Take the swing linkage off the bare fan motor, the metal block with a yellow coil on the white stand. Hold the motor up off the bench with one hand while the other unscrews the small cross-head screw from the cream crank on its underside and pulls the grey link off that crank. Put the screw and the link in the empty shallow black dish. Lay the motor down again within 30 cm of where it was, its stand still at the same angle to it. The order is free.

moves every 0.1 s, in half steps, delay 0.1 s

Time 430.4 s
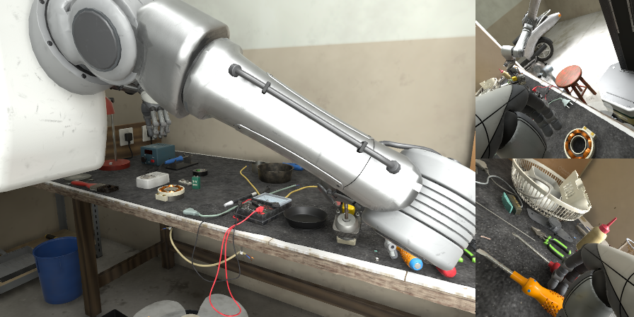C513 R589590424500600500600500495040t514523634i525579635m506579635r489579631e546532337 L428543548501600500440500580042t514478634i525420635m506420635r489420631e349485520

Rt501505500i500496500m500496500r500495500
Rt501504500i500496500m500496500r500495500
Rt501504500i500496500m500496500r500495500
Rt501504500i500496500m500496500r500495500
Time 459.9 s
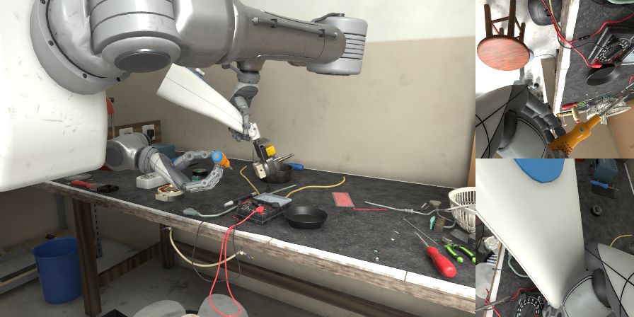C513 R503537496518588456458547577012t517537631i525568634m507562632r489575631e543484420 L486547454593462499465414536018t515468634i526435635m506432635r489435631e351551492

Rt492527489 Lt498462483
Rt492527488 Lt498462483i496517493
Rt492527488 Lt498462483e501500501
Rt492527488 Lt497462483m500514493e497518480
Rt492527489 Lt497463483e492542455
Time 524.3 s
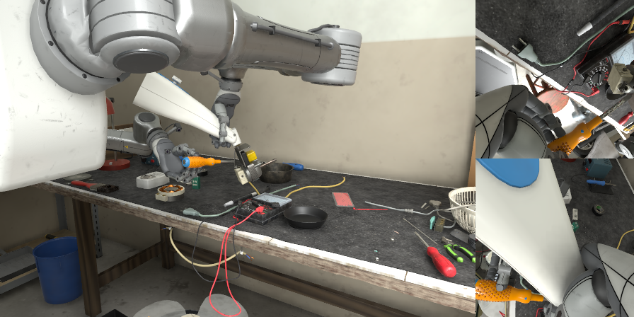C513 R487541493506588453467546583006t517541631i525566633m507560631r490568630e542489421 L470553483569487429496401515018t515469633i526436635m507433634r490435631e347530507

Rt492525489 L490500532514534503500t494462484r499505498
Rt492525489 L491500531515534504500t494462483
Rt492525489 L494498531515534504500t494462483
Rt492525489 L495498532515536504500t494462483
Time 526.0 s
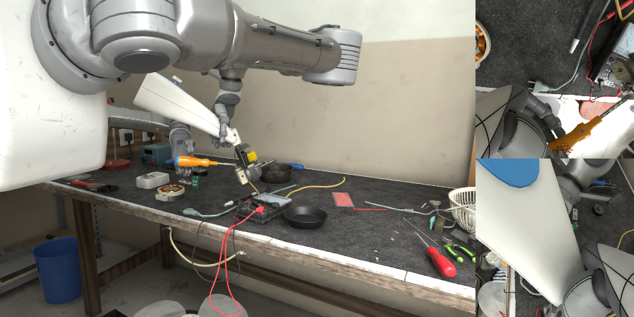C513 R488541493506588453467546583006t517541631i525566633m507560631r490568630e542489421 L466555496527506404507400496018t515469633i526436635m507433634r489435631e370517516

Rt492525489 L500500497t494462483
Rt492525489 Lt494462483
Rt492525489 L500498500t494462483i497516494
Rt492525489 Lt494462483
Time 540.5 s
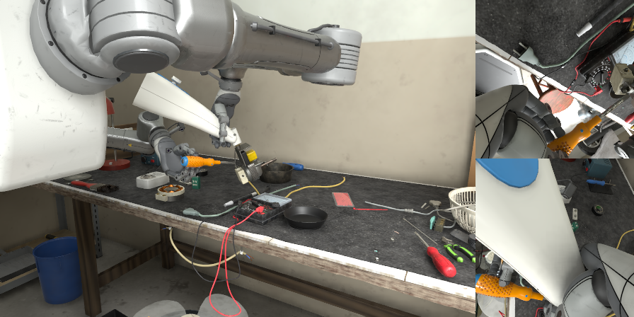C513 R487541493507588454467546583005t517541631i525566633m507560631r490567629e542489421 L470553484568486428498401516018t516468633i525436635m506433634r489434631e349528508

Rt491525489 L492500532515536504500t493463484r500506498
Rt491525489 L494498531515536504500t493463484m500515493
Rt491525489 L495496532515534504500t493463484
Rt492525489 L498496533515534504500t493463484
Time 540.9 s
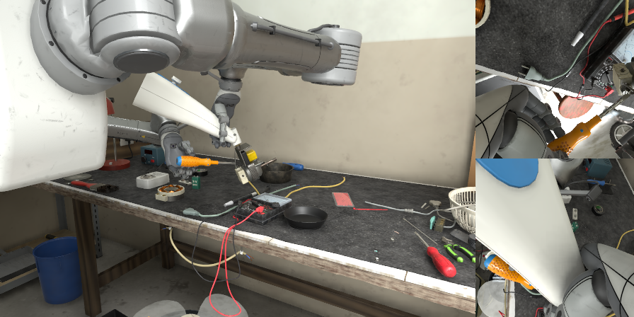C513 R488541493507588453467546583005t517541631i525566633m507560631r490567629e542488421 L466554491545497411504400505018t516468633i525436635m507433635r489435631e359522513

Rt492525489 L501496533515534504500t493463483
Rt492525489 L502496525513530502500t493463483i497516494
Rt492525489 L501494513t493463484
Rt492525489 L500498500504506501500t493463484
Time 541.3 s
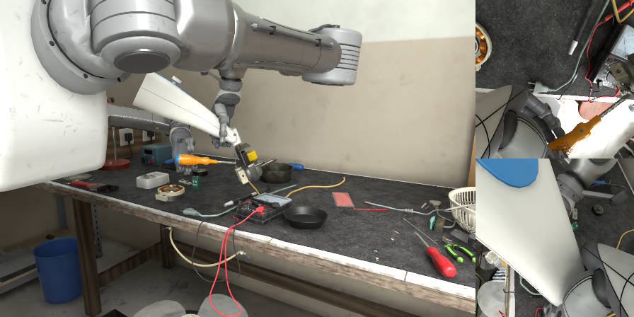C513 R488541493507588453467546583005t517541631i525566633m507560631r490567629e542488421 L466554498525506403505400495018t516468633i525436635m507432635r489435631e371516516

Rt492525489 Lt493463483i498517493
Rt492525489 L500496497t493463484
Rt492525489 Lt493463484
Rt492525489 L500498497501498499500t493463484i497516494
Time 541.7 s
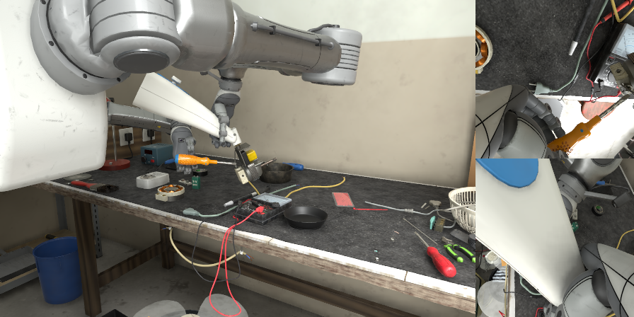C513 R487541493507588454467546583005t517541631i525566633m507560631r490567629e542488421 L466554498523507403506400494018t516468633i525436635m507432635r489435631e372515516

Rt492525489 L500504497501500496500t493463484
Rt492525489 L500506497t493463484
Rt492525489 L501504496t493463484i498517493
Rt492525489 Lt493463484
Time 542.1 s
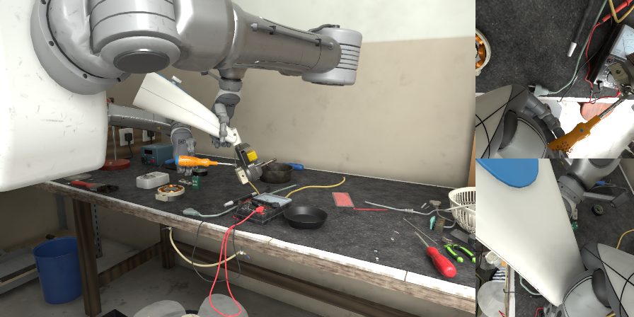C513 R488541493507588453467546583005t517541631i525566633m507560631r490567629e542488421 L466555498523507403504400493018t516468633i524436635m507432635r489435631e372516516

Rt492525489 L500498497t493463484
Rt492525489 L499498499t493463484
Rt492525489 L500498500t493463484i497516494
Rt492525489r499491497 L500498500t493463484
Rt492525489 L500498497t493463484
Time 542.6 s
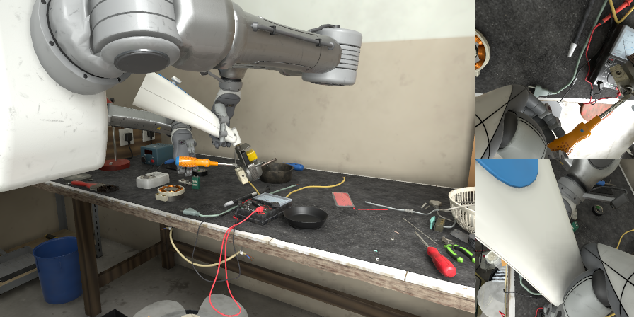C513 R488541493507588454467546583005t517541631i525566633m507560631r490567629e542488421 L466556498524507403504400493018t516468633i525436635m507433635r489435631e373516516

Rt492525489 L499500496t493463484i498517493
Rt492525489 L500500494t493463484
Rt492525489 L500500497t493463484i498516493
Rt492525489 Lt493463484
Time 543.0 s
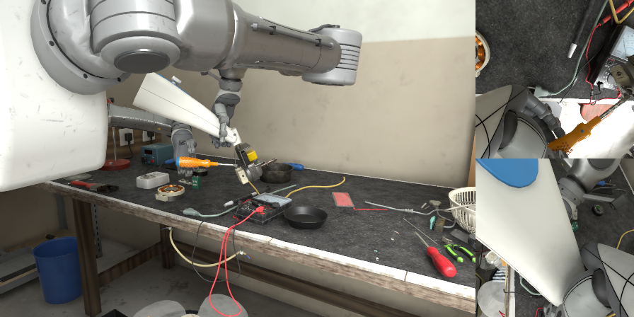C513 R488541493507588454467546583005t517541631i525566633m507560631r490567629e542489421 L466556498524507403504400493018t516468633i525436635m507433635r489435631e373516516

Rt492525489 L500498497t493463484
Rt492525489 Lt493463484i497515494
Rt492525489 Lt493463484
Rt492525489 L499498493499496499500t493463484
Rt492525489 L499498484496488499500t493463484
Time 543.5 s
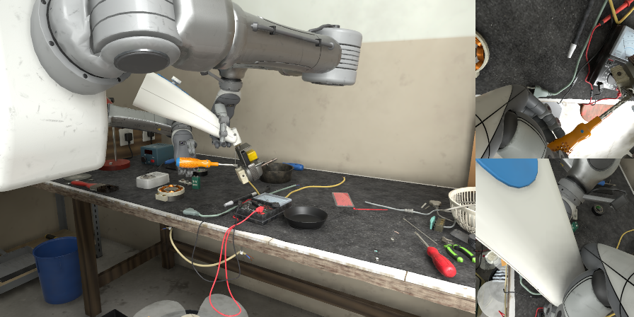C513 R488541493507588454467546583005t517541631i525566633m507560631r489567629e542488421 L466556498524507403504400493018t516468633i525436635m507433635r489435631e373516516

Rt492525489 L498500475490478498500t493463484
Rt492525489 L499502467489470497500t493463484
Rt492525489 L502502462486466497500t493463484
Rt492525489 L503498460486466497500t493463484
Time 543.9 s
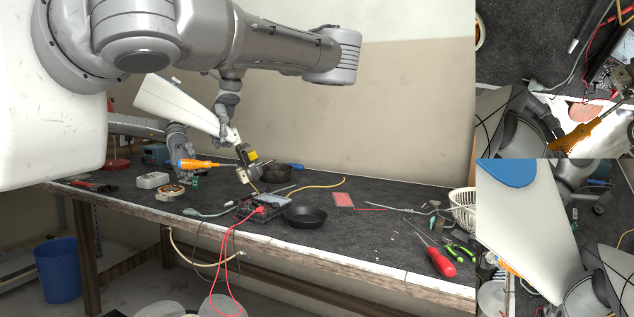C513 R488541493507588453467546583005t517541631i525566633m507560631r489567629e542488421 L467557493539501408502400500018t515468633i525436635m507433634r489435631e366520514

Rt492525489 L506498460485466496500t493463483
Rt492525489 L509496461485464496500t493462483m499514493
Rt492525489 L512496461483464497500t493463483
Rt492525489 L515494461483464497500t493463483
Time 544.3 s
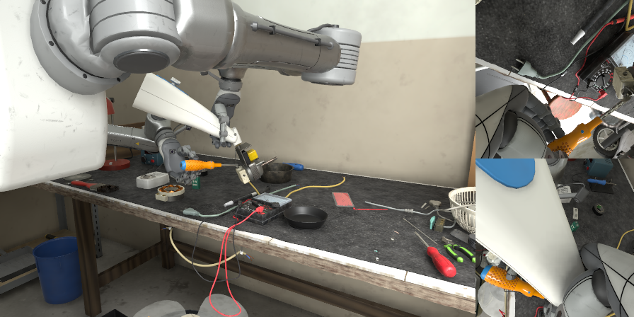C513 R488541493507588453467547582006t517541631i525566633m507560631r489567629e542488421 L470556487561491421498401510018t515469633i524436635m507433634r489435631e354527510

Rt492525489 L516494462485464496500t493462484
Rt492525489 L517494463485464496500t493462483e472528477
Rt492525489 L520492466485464496500t493462483e478524480
Rt492525489 L522492468485464496500t493462483
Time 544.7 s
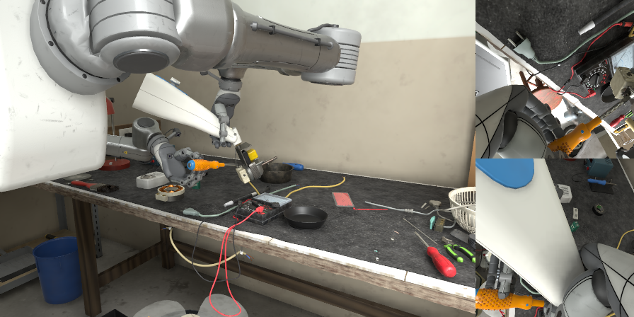C513 R488541493507588453467547582005t517541631i525566633m507560631r489567629e541488421 L474555480578481441492402520018t515469634i524437635m507433634r489435631e347533505

Rt492525489 L524492468485464496500t493462483
Rt492525489 L527490471485464496500t493462483
Rt492525489 L527488473485466496500t493462483
Rt492525489 L527488476485468496500t493462483
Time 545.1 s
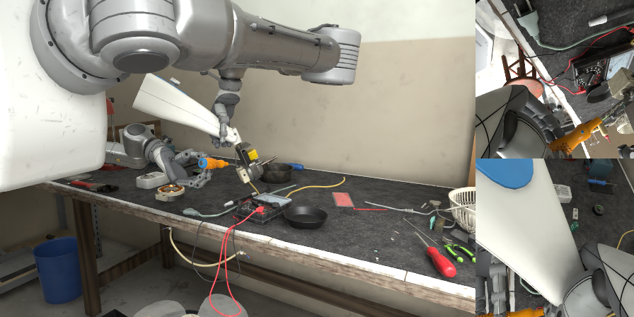C513 R488541493508588453467546582005t517541631i525566633m507560631r489567629e541488421 L480553476590474465483405527018t515469634i524437635m507433634r489435631e344537502

Rt492525489 L526488481486470497500t493462483
Rt492525489m500496498 L523488483489476497500t493462483e539446543
Rt492525489 L520490483490482498500t493462483e567392569
Rt492525489 L520488483489482497500t493462483e601354581
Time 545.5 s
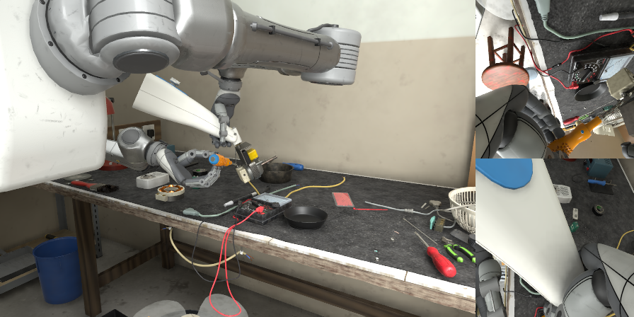C513 R488541493508588453467546582005t517541631i525566633m507559631r489567629e541488421 L485551473594469485475408531018t515469634i524437635m507433634r489435631e349530507

Rt492525489m499497499 L520484489490480496500t493462483e598382555
Rt492525489 L523486489490474498500t493462483e580444522
Rt492525489 L527486488487470498500t493462483e566492502
Rt492525489 L531486489486466497500t493462483
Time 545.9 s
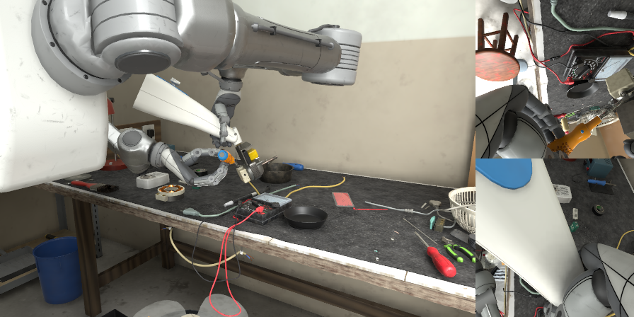C513 R488541493507588453467546582005t517541631i525566633m506560631r489567629e541488421 L489549472594467503468411533018t515469634i524437635m507433634r489435631e367508519

Rt492525489 L534484492486464497500t493462483
Rt491525489 L533486493486464497500t493462483
Rt491525489 L533484496485464496500t493462483
Rt491525489 L528486498486468494500t493462483
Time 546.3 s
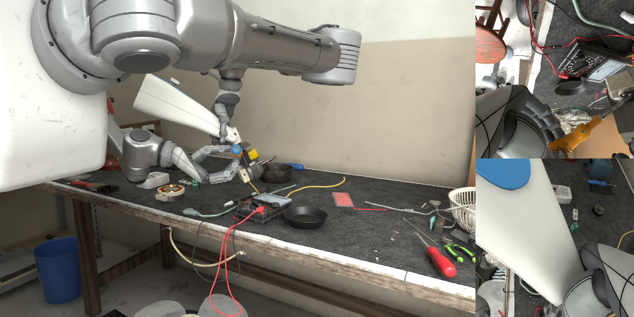C513 R488541493507588454467546582005t517542631i525566633m506560631r489567629e541488421 L496547472590467529459415532018t515469634i524437635m507433634r489435631e380511517

Rt491525489 L524488499490472496500t493462483
Rt491525489 L510494499496488499500t493462483
Rt491524489 L493500498503506500500t493462483
Rt491524489 L484500498504512499500t493462483i499514494m499514494
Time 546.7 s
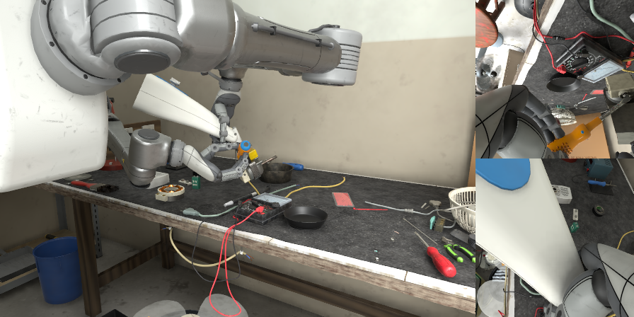C513 R488541493507588454467546582005t517542631i525566633m506560631r489567629e542489421 L499545473584468543453417531018t515469634i524437635m507433634r489435631e388517514

Rt491524489 Lt493462483r500506498
Rt491524489 L496498499t493462483
Rt491524489 Lt493462484i497513495
Rt491524489 Lt493462483i497513495
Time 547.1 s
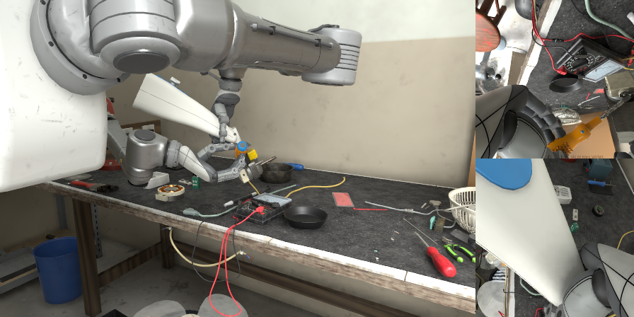C513 R488541493507588454467546583005t517542631i525566633m506560631r489567629e542489421 L498545472586467538454417532018t515469634i526437635m507433634r489435631e385516515

Rt491524489 L492500497503506500500t493462483
Rt491524489 L482502498507516502500t493462483
Rt491524489 L482498498507516502500t493462483
Rt491524489 L487492498t493463483i498514494
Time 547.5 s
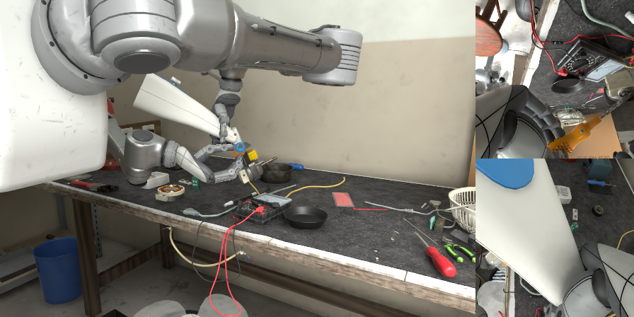C513 R488541493507588454467546583005t517542631i525566633m506560631r489567629e542489421 L496546472589466531457416532018t515469633i525436635m507433634r489435631e383514516

Rt491524489 L489488494503508500500t493463483
Rt491524489 L483492494506512500500t493463484i498515494
Rt491524489 L476498498510520502500t493463484e467470512
Rt491524489 L472504502511528503500t493463484
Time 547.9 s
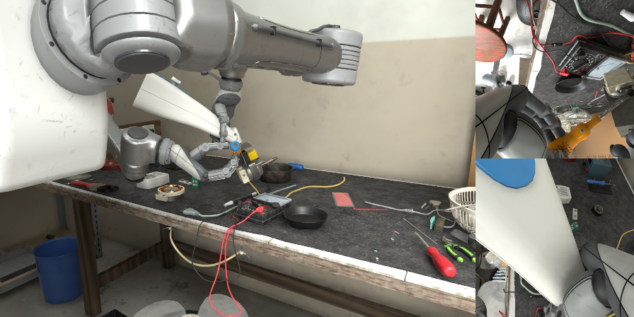C513 R488541493507588454467546583005t517542631i525566633m506560631r489567629e542489421 L493545471591466524459415533018t516468633i526436635m507433634r489435631e379511517

Rt491524489 L469506505514534503500t493463484i497514495
Rt491524489 L467508507514536503500t493463484
Rt491524489 L469508505514536503500t493463484
Rt491524489 L474514508514530506500t493464484i498515494m499515493e410568473
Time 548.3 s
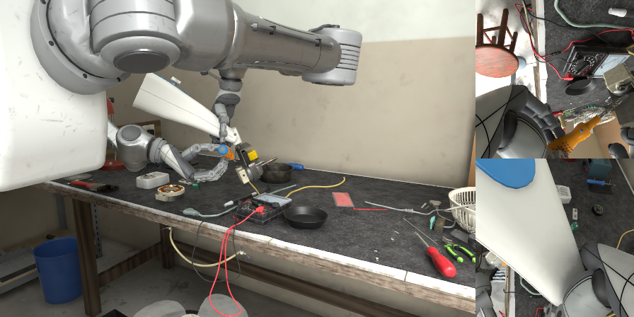C513 R488541493507588454467546583005t517542631i525566633m506560631r489567629e542489421 L488546472594467500469411533018t516468633i525436635m507432635r489435631e368506519

Rt491524489 L473514512514528506500t493464484r500507497e395624441
Rt491524489 L470510515515530504500t493464484e403632429
Rt491524489 L464504515514536500500t493463484
Rt491524489 L466508522516534502500t493463484
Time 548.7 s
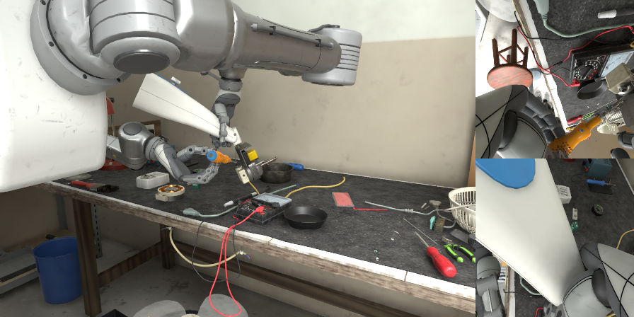C513 R488541493507588454467546583005t517542631i525566633m506560631r489567629e542489421 L482549474593472476479407530018t516468633i526436635m507433634r489435631e349523511

Rt491524489 L473506521513534502500t493463484r500506498
Rt491524489 L477506522514534503500t493463484
Rt491524489 L476506524516534502500t493463484
Rt491524489 L477504525516534502500t493464484r500507497
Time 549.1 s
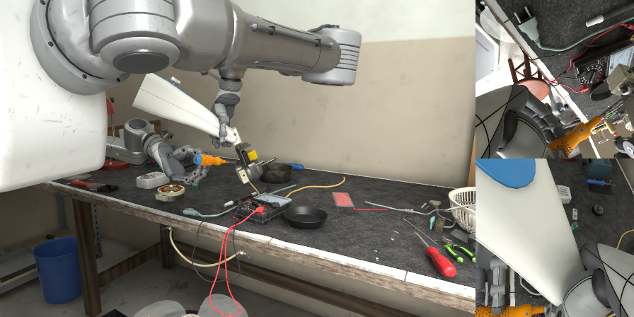C513 R487541493507588454467546583005t517542631i525566633m506560631r489567629e542489421 L476551477586476455487404525018t516468633i526436635m507433635r489435631e343530506

Rt491524489 L478502527514536503500t493464484
Rt491524489 L483500528514536503500t493464484
Rt491524489 L484502529514534503500t493463484r500506498
Rt491524489 L487502530515534504500t493463484
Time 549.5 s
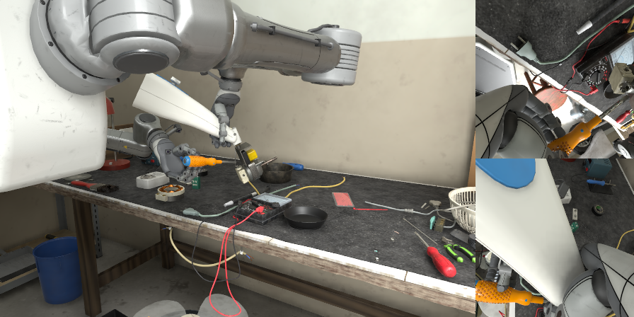C513 R487541493507588453467546583005t517542631i525566633m506560631r489567629e542489421 L470553483570484430495402517018t516468633i526436635m507433634r489435631e347526509

Rt491524489 L488500531515534504500t493464484
Rt491525489 L492498532515534504500t493464484
Rt491524489 L495498532515536504500t493464484
Rt491525489 L495498532515536504500t493464484
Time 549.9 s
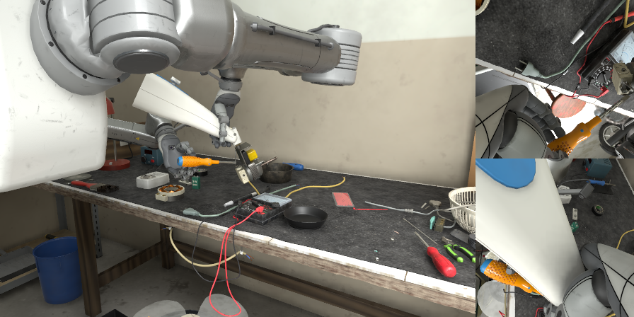C513 R487541493507588454467546583005t517542631i525566633m506560631r489567629e542489421 L467554489554493416500400509018t516468633i526436635m507433635r489435631e355521513

Rt491525489 L498498533516534502500t493464484r500507497
Rt491525489 L501496533517534503500t493464484
Rt491525489 L502494528514530503500t493464484
Rt491525489 L501494516508520503500t493464484r500506498
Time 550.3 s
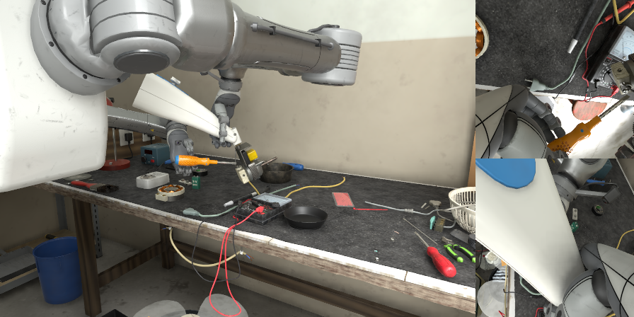C513 R487541493507588453467546583005t517542631i525566633m506560631r489567629e542489421 L466554497529504404503400497018t516468633i526436635m507433634r490435631e367515516

Rt491525489 L500498503t493464484
Rt491525489 Lt493464484
Rt491525489 L500498497503498500500t493464484
Rt491525489r500492497 Lt493464484
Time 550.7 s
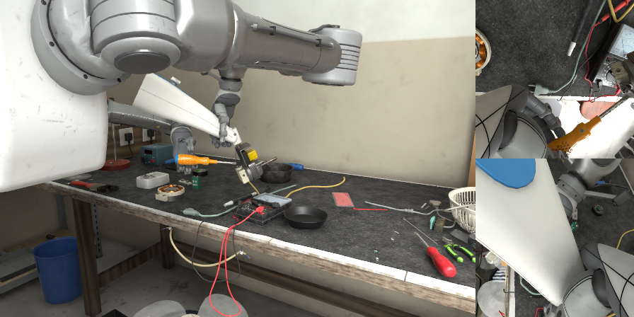C513 R487541493507588454467546583005t517542631i525566633m506560631r489567629e542489421 L466554498523506403504400494018t516468633i526436635m507433635r490435631e372513517

Rt491525489 Lt493464484
Rt491525489 Lt493464484
Rt491525489 L500500497501500499500t493464484
Rt491525489 L500502500503502497500t493464484
Rt491525489 L501504501503502497500t493464484
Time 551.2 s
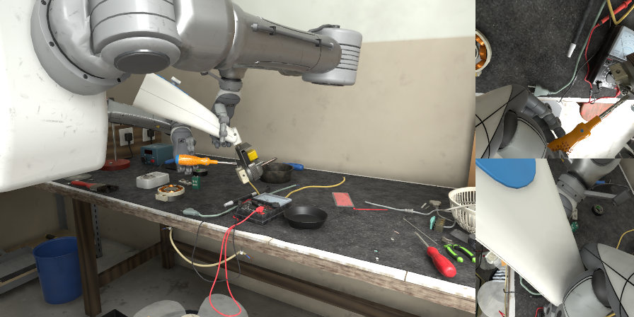C513 R488541493507588453467546583005t517542631i525566633m506560631r490567629e542489421 L466555498524508403503400493018t516468633i526436635m507433635r490435631e372513517

Rt491525489 L501504499t493464484
Rt491525489 L500504497501500499500t493464484
Rt491525489 Lt493464484
Rt491525489 L500498500t493464484r500507497
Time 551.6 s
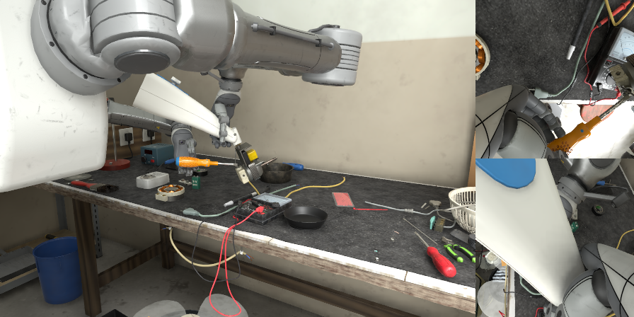C513 R488541493507588453467546583005t517542631i525566633m506560631r490567629e542489421 L466556499523508403502400492018t516468633i526436635m507433635r490435631e372513517

Rt491525489 L500498500t493464484
Rt491525489 Lt493464484
Rt491525489 L499498499t493464484r500506498
Rt491525489 L500500497t493464484
Rt491525489 Lt493464485
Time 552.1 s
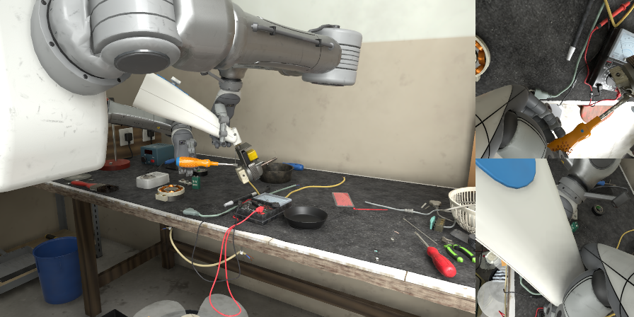C513 R488541493507588454467546583005t517542631i525566633m506560631r490567629e542489421 L466556499523508403502400492018t516468633i526436635m507433634r490435631e373513517

Rt491525489 L501500496t493464485
Rt491525489 Lt493464484
Rt491525489 Lt493464484
Rt491525489 Lt493463484
Rt491525489 L499498496t493464484
